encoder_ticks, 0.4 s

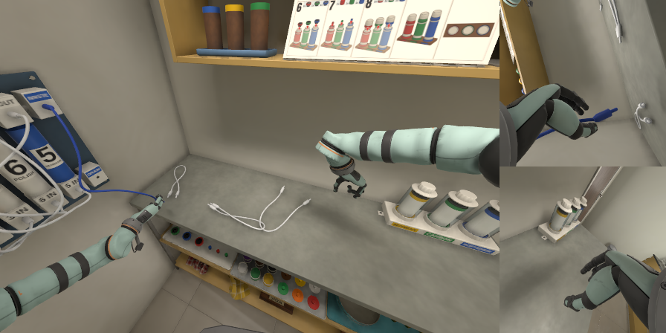R joints 103 45 -109 80 -124 115 -59, 528 -253 1094, 13 1 -99, -29 -96 -5, 32, tips 13 9 105, 13 70 105, 6 37 62. L joints 1 64 -30 90 -92 -36 115, 492 467 975, 86 43 -29, -52 73 -44, 26, tips 13 -20 104, 18 -58 105, 3 -59 105. Torso joints 363. Base. Head 8 36. Camera 94 14 1508, 79 11 -61, 14 -99 0
3215,2563,802,2959,640,3353,1373,32,13,9,105,13,70,105,6,37,62,2063,2780,1702,3070,997,1639,3360,26,13,-20,104,18,-58,105,3,-59,105,363,0,0,2048,2139,2456

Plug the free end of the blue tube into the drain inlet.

3215,2563,802,2958,640,3353,1372,33,13,8,105,13,71,105,6,37,62,2092,2777,1682,3035,973,1638,3394,26,13,-20,104,18,-59,105,3,-60,105,363,0,0,2048,2139,2456
